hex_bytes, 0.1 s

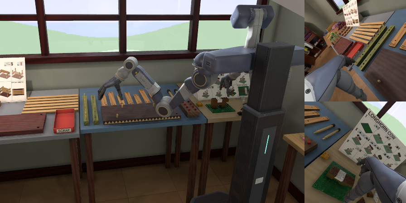R 492 684 1797, 0 100 0, -21 0 98, 71, tips 15 -12 123, 15 105 124, 6 43 74, -10 40 66, -21 39 59. L -211 637 1531, 0 100 0, 99 0 -13, 96, tips 15 12 123, 21 -106 124, 4 -106 125, -13 -107 122, -28 -104 102. Base. Camera 804, 1 39 92, 100 -3 0

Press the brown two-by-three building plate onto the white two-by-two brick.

7C77F17E17FF7F67B34F27F384480A8017C680D800800800800800800800800800800800800800800800000800800800800800800800800800800800800800800800800800800
